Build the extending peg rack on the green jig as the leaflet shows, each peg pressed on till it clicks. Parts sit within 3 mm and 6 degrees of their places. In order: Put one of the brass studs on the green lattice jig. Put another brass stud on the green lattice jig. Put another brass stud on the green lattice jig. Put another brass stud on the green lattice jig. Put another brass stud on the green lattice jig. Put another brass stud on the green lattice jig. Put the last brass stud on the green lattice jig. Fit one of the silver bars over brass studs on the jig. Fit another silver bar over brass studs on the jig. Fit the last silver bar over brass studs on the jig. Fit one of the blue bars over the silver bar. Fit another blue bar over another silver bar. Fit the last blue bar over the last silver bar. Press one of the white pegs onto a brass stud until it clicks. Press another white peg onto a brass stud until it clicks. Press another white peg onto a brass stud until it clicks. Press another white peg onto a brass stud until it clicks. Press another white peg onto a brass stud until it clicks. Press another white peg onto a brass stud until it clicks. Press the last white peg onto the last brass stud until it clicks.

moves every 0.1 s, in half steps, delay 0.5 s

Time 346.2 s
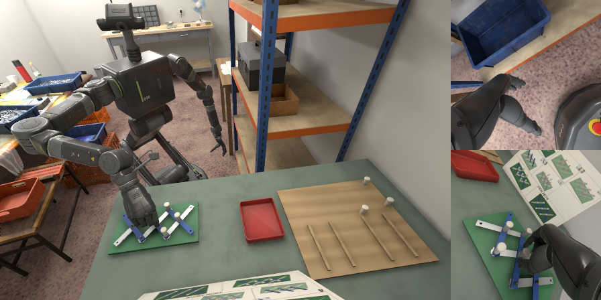C540 R436647340502600497559497420014t515526624i515568625m506543571r490541565l478540558e345588383 L467782575449584480416447488096t515512623i521394624m504394625r487393622l472396602e455654594

R494440435503518503500m500501501
R491464412503522503500
R492484408502520502500
R490498418502518502500
R494498437502514500500
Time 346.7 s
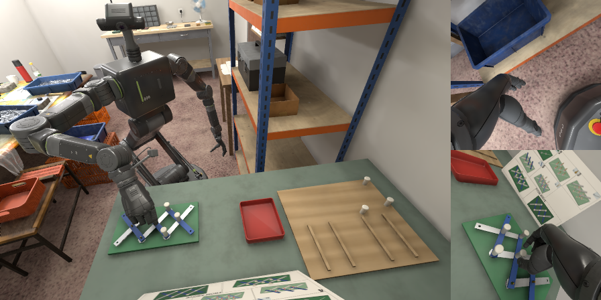C540 R436642340502600497559497419014t515526624i515568625m506543573r490540566l479540559e344587383 L467782575449584480416446488096t515512623i521394624m504394625r487393622l472396602e455654594

R496500464
hold
hold
hold
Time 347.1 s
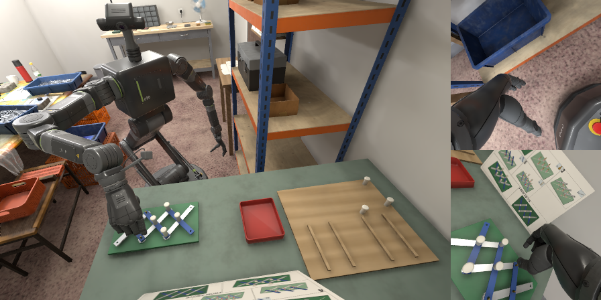C540 R434634328501600499550499413014t515526624i515567625m506544574r490540566l478539560e351584383 L467782575449584480416446488096t515512623i521394624m504394625r487393622l472396602e455654594

B501500501
B506497508
B514494520
B523490533
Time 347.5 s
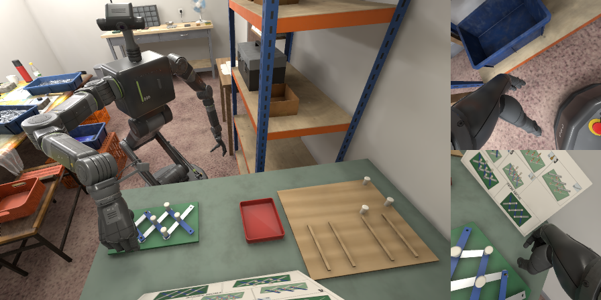C540 R433635317500600501543501410014t515526624i515567625m506544574r490540566l478539560e356585383 L467782575449584480416446488096t515512623i521394624m504394625r487393622l472396602e455654594

B532487544
B539484554
B546482565
B551481571
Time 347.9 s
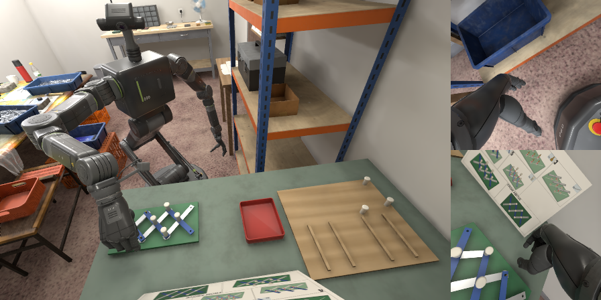C540 R435634317500600500544500410014t515526624i515567625m506544574r490540566l478539560e358585382 L467782575450584479416447487096t515512623i521394624m504394625r487393622l472396602e455654594

B555480576
B557479579
B559478582
B557479579
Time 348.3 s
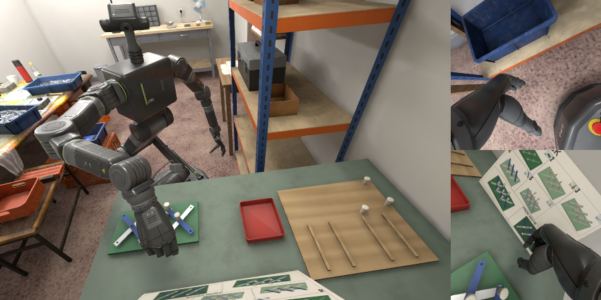C540 R464634313500600500554500416014t515526624i515567625m506544574r490540566l478539560e381585368 L466782573452584473419447477096t515512623i521394624m504394625r487393622l472396602e451654590

B555480577
B550481570
B545483563
B538485554
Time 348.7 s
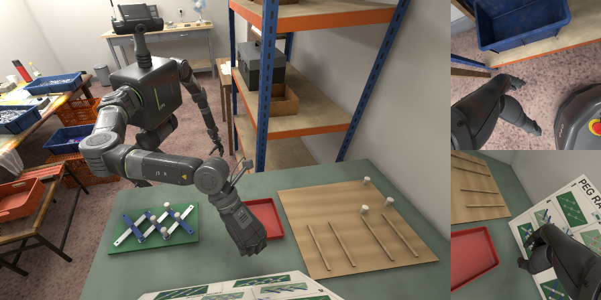C540 R519634315500600500571500430014t515526624i515567625m506544574r490540566l478539560e425585350 L464782569459584464426447460096t515512623i521394624m504394625r487393622l472396602e446654582

B531487544
B523490532
B513494518
hold
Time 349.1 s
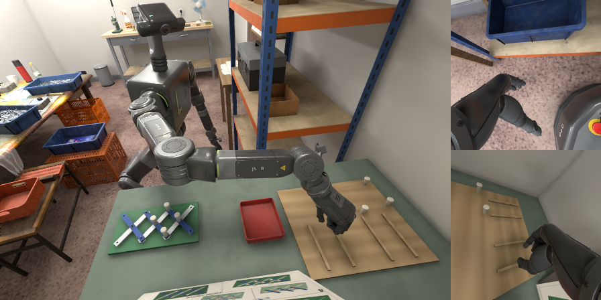C540 R567635327500600500584500445014t515526624i515567625m506544574r490540566l478539560e473585343 L463782565467584457435447446096t515512623i521394624m504394625r487393622l472396602e442654574

hold
hold
hold
hold
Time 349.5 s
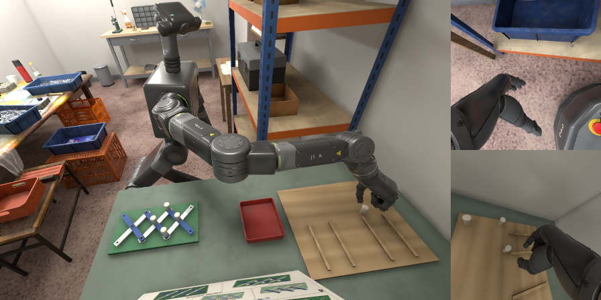C540 R604635343500600500591501459014t515526624i515567625m506544574r490540566l478539560e502585343 L463782562474584452444446436096t515512623i521394624m504394625r487393622l472396602e441654568

hold
hold
hold
R504518509
